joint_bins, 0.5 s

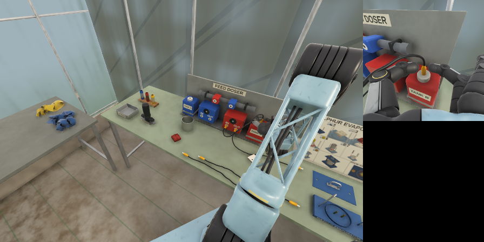R joints 61 39 -3 127 151 71 -81, 510 -608 1069, 81 -58 -13, -58 -81 -1, 21, tips 0 -23 158, 30 124 157, 0 21 160, -30 123 159. Torso joints 544. Base. Head -23 41. Camera 18 170 1704, 70 -30 -65, -39 -92 0

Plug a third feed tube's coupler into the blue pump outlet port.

145 109 110 125 14 135 167 32 128 129 128 128 128 128 128 127 128 128 129 127 128 128 128 128 128 128
